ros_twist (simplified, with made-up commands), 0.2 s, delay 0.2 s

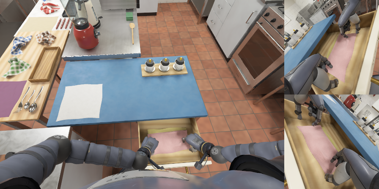R 262 -286 775, 0 0 -100, 87 50 0, 25, tips 15 19 125, 15 75 126, 7 44 74, -10 40 66, -21 39 59. L 257 -74 798, 0 0 -100, -81 59 0, 25, tips 15 -19 124, 15 -74 125, 6 -44 74, -10 -40 66, -21 -39 59. Base. Head -5 58. Camera 119 -6 1610, 53 -5 -85, -9 -100 0

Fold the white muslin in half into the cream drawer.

right_twist: {linear: {x: -0.032, y: -0.006, z: -0.001}, angular: {x: 0.00, y: 0.00, z: 0.00}}
right_gripper: {position: 0.025}
right_thumb: {thumb_x: 0.000, thumb_y: 0.000, thumb_z: 0.000}
right_index: {index_x: 0.000, index_y: 0.000, index_z: 0.000}
right_middle: {middle_x: 0.000, middle_y: 0.000, middle_z: 0.000}
right_ring: {ring_x: 0.000, ring_y: 0.000, ring_z: 0.000}
right_little: {little_x: 0.000, little_y: 0.000, little_z: 0.000}
left_twist: {linear: {x: 0.030, y: 0.009, z: 0.086}, angular: {x: 0.00, y: 0.00, z: 0.05}}
left_gripper: {position: 0.025}
left_thumb: {thumb_x: 0.000, thumb_y: 0.000, thumb_z: 0.000}
left_index: {index_x: 0.000, index_y: 0.000, index_z: 0.000}
left_middle: {middle_x: 0.000, middle_y: 0.000, middle_z: 0.000}
left_ring: {ring_x: 0.000, ring_y: 0.000, ring_z: 0.000}
left_little: {little_x: 0.000, little_y: 0.000, little_z: 0.000}
cmd_vel: {linear: {x: 0.000, y: 0.000}, angular: {z: 0.00}}
head: {pan: 0.00, tilt: 0.00}
